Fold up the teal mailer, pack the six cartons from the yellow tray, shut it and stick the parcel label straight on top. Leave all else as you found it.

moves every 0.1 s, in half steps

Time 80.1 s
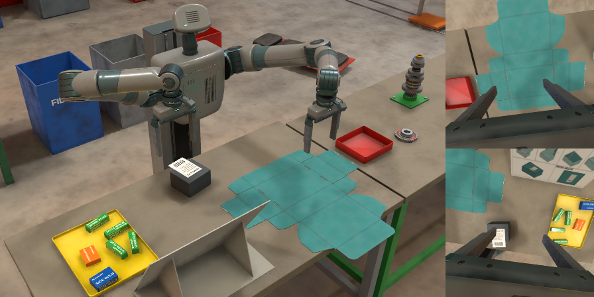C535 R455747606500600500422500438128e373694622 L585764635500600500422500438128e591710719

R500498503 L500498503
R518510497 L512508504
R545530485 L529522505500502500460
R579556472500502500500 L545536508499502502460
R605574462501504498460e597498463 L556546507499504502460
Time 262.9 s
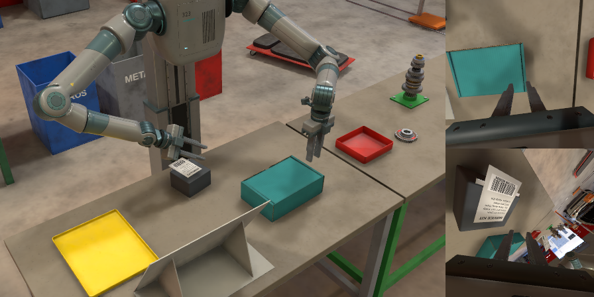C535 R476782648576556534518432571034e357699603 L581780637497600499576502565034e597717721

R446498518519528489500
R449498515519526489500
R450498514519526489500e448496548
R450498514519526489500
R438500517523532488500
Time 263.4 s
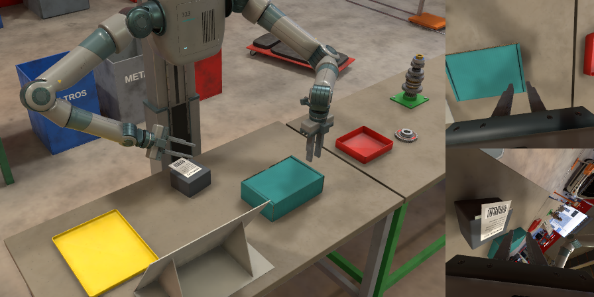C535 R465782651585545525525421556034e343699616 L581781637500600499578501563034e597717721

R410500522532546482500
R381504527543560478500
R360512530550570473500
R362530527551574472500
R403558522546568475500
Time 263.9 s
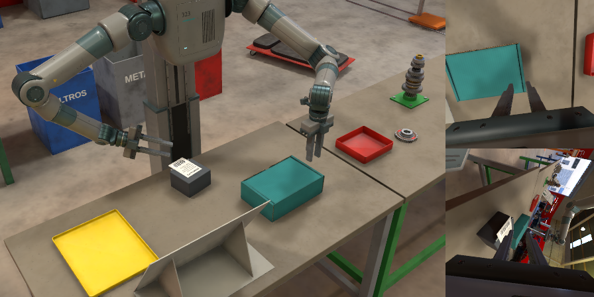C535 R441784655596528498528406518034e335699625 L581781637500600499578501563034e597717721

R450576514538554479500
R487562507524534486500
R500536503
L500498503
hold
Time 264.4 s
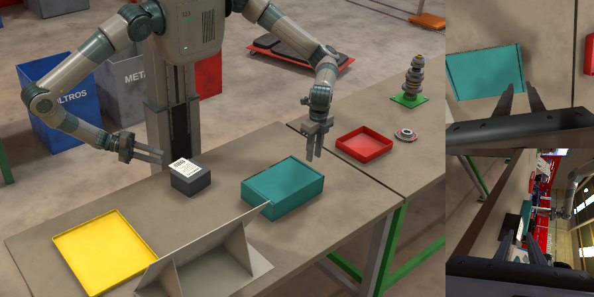C535 R435795656596520479520402495034e336713634 L581781637500600499578501563034e597717721

hold
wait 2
R502498504
R503498505 L505500504
hold
R503498505
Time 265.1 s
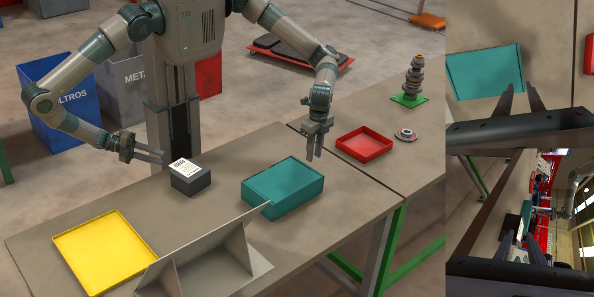C535 R435795657596521479520402495034e336713634 L581781637500600499578501563034e597717721

hold
hold
hold
R531500494500500500495
R560502489
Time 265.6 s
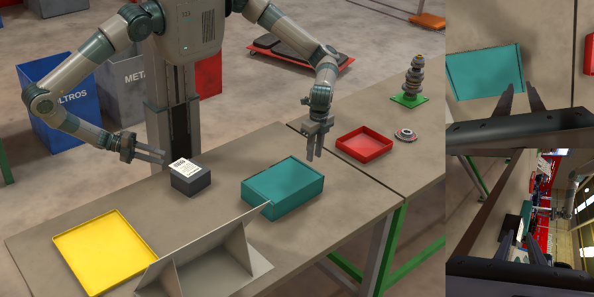C535 R438795656596521479520402495034e336714634 L581781637500600499578501563034e597717721

R581506483
R578508483
R554506490
R528502497499500502470
hold
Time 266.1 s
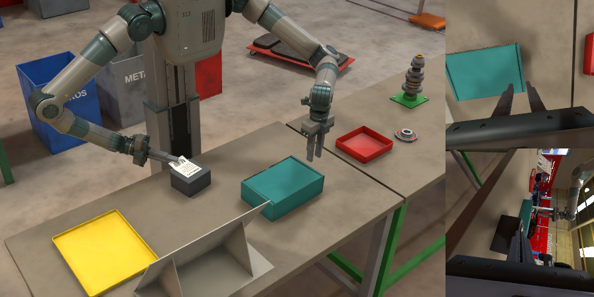C535 R450796654595521479520402496000e340720634 L581781637500600499578501563034e597717721

R500500503
hold
hold
hold
R492468509
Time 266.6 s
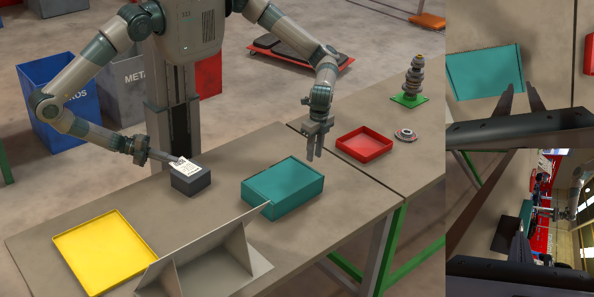C535 R450796654595521478520402496000e340720634 L581781637500600499578501563034e597717722

R483436517
R474404525
R473398527
R481424521
R491458511
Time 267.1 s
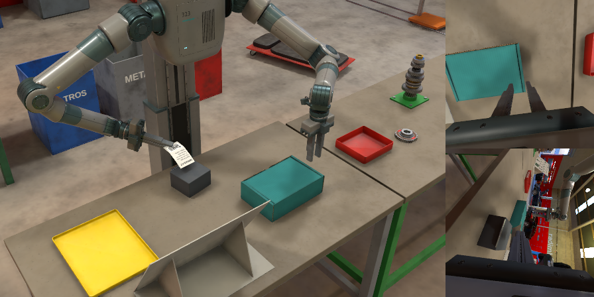C535 R445780658595522478521402496000e334708632 L581781637500600499578501563034e597717721

hold
hold
L500498503
hold
R523492498501502498500
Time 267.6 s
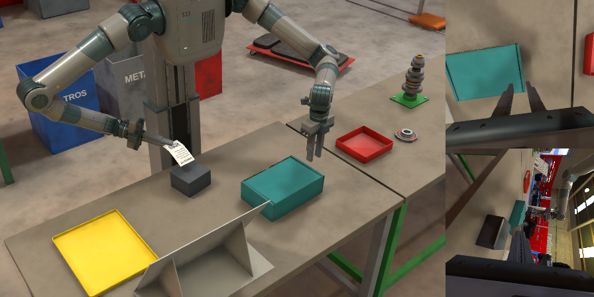C535 R445779658595521478521402496000e334707632 L581781637500600499578501563034e597717722

R560484487e519524492
R605472475503504497500
R640466467503504497500
R660460462503506497500
R668458461504506498500
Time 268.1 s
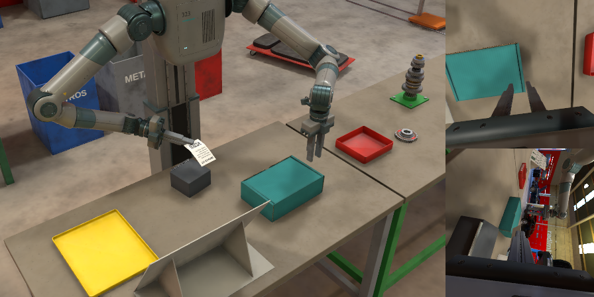C535 R470773651595519475518402493000e341717631 L581781637500600499578501563034e597717722

R668460461504506498500e591600489
R671468461505506497500e612604483
R671484461503506497500e630602479
R672504459503506497500e643598485
R670520458503506497500e652590487
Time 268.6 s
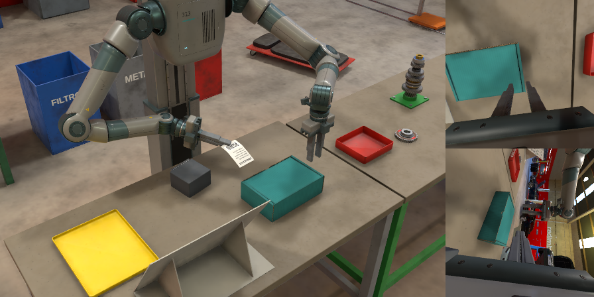C535 R506770643594517472515402490000e363739629 L581781637500600499578501563034e597717722

R670532458504506498500e656580492
R668538458504506498500e659570495
R666540460504506498500e659558500
R648546463504506498500e643548508
R616552471504506498500e614536518
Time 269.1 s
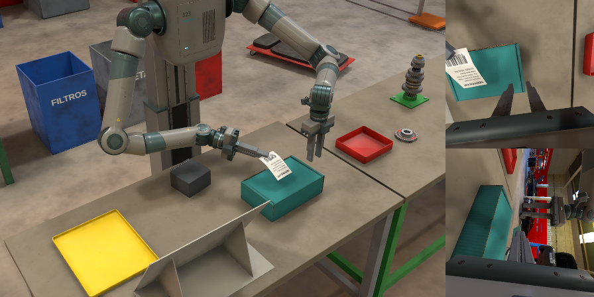C535 R541778634594516468512402487000e395754630 L582781638500600499578501563034e598717722

R572554481e574528524
R532552495e537520525
R505548504e512514523
R491544508e502512523
R490540510e499510520
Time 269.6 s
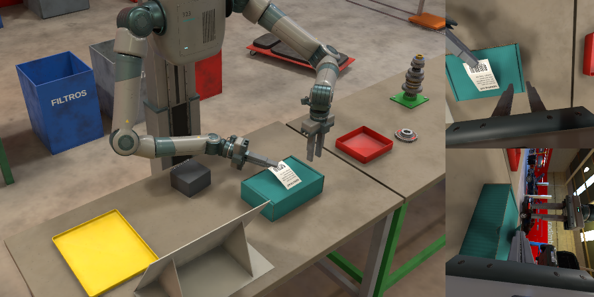C535 R547788634593516467511402486000e404758635 L582781638500600499578501563034e598717722

R491536508e501510518
R493526505e503508513
R495516503e502504507
Re503502503
hold
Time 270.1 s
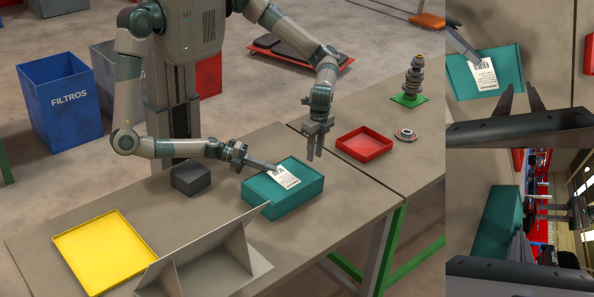C535 R546793634593516467512402486000e404760638 L582781638500600499578501563034e598717722

hold
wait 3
R497498500
R496498499
hold
hold
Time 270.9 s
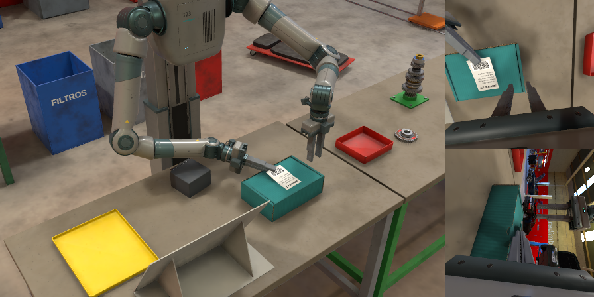C535 R546793634593516467512402486000e403759638 L582781638500600499578501563034e598717722

hold
L469504480
L440512457
L404522428
L389530415
L393544419
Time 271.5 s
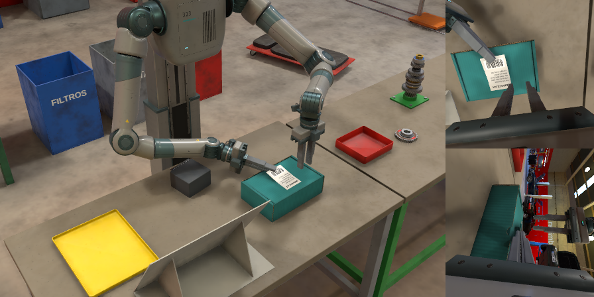C535 R546793634593516467512402486000e403759638 L569784628499600499578501563034e590720711

L414558435
L448564463
L476558485
L493538499
L499518502
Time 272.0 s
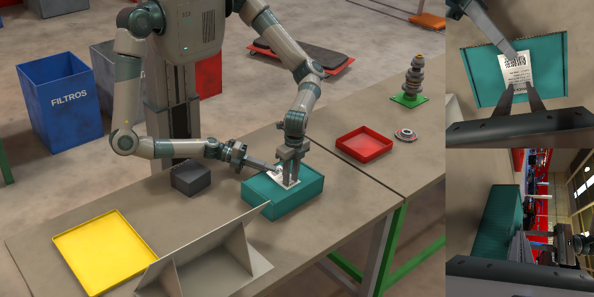C535 R546793634593516467512402486000e403759638 L558796619500600500578500563034e580725702

hold
hold
R500494503
R502488501500500500513
R502486501
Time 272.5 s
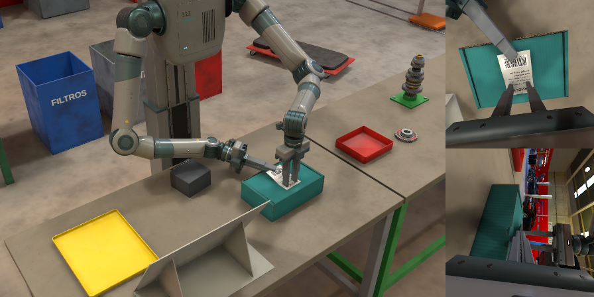C535 R546792634593516467512402486010e403759637 L558796619500600499578500563034e580725702

R499486502
R490490502
R475490508
R453490516
R438482519498500499527e444488499 L499502502
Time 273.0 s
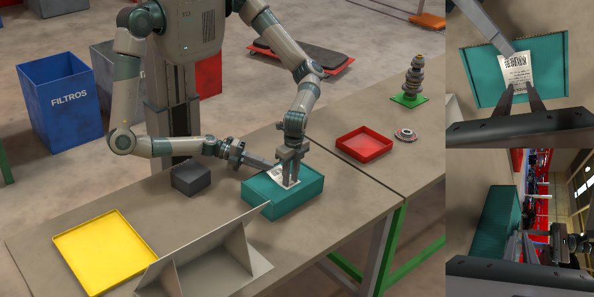C535 R542790635593516467512402486013e400759637 L558796619500600499578500563034e580725702

R438456497e444474478 L495490506
R448426466e449458448 L487476516
R455398435e454440424 L474474535
R456386418500500500500 L463484549
R450400400 L468506546
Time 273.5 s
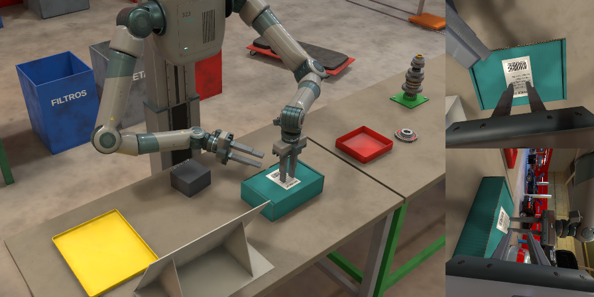C535 R531775627593516467512402486040e389749626 L555793623500600499578501563034e582726705

R444426388 L479520529
R443460389 L493522512
R450484403e448446468 L497518503
R468496438e468468482
L499502504
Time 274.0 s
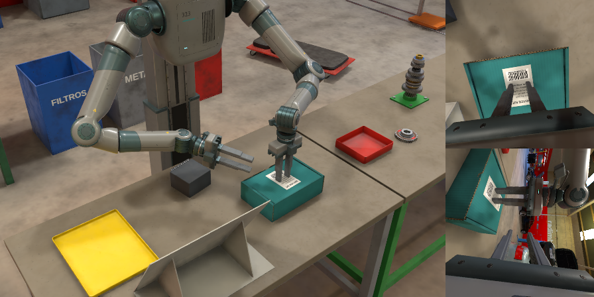C535 R521766606593516467512402486040e377736616 L552796626500600499578500563035e581728707

L495490509
R500498500 L489476517
L474474535
L463484549
L466506545
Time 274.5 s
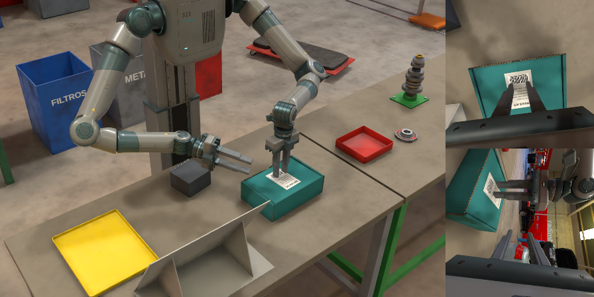C535 R520766605593516467512402486040e376735616 L549793631500600499578501563034e583729709

L481520526
L495522509
L500518503
L499510502
hold
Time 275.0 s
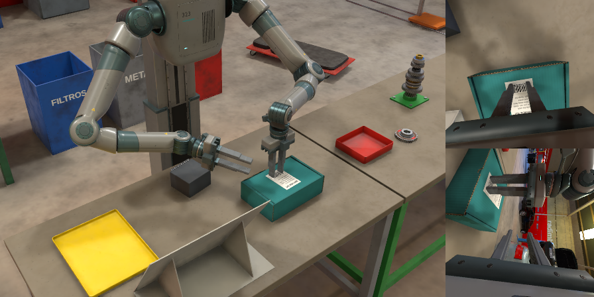C535 R520766605593516467512402486040e376735616 L546796634500600499578501563034e582731711

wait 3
L500504503
R502498501
R503498503
hold
hold
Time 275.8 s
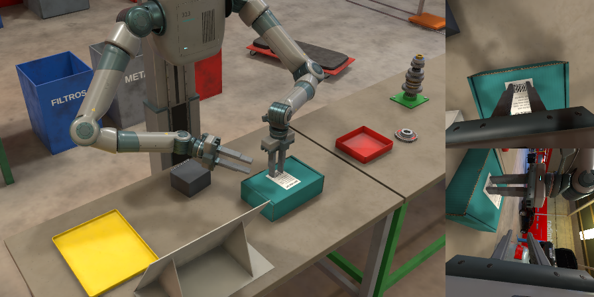C535 R521766605593516467512402486040e376735616 L546796634500600499578500563034e582731711

hold
L502468504
L512432507499500502526
L545402521
L580400541
L611408557
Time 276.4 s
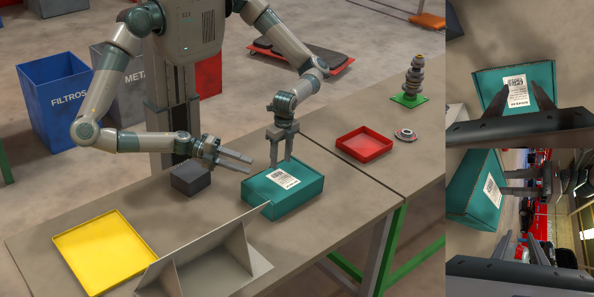C535 R520766605593516467512402486040e376735616 L552784636500600499578501563060e588725714

L626416563
L631420564
L629424563
L614432556
L592446546
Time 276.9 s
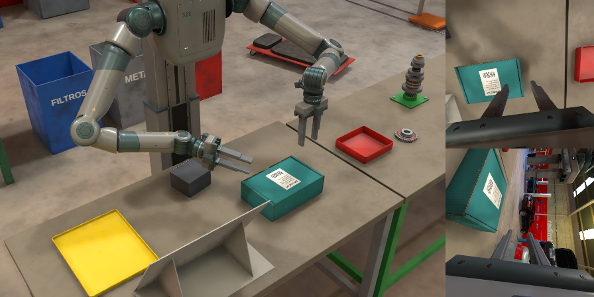C535 R521766605593516467512402486040e376735616 L578768649499600498578502563060e603713731

L556466530
L526482516
L508494506
hold
hold
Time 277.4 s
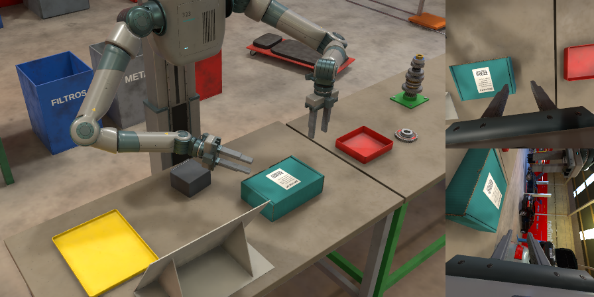C535 R521766605593516467512402486040e376735616 L586763653499600499578501563060e606709735

hold
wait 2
L497498500
hold
L497498500
hold
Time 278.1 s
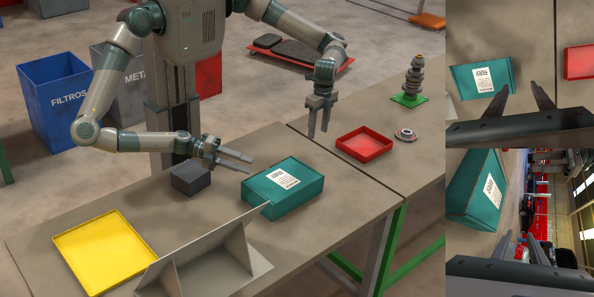C535 R521766605593516467512402486040e376735616 L585764652499600499578501563060e606709735

hold
hold
hold
hold
hold
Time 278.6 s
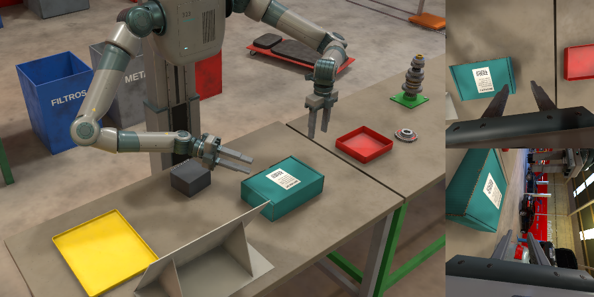C535 R521766605593516467512402486040e376735616 L585764652499600499578501563060e606709735

done
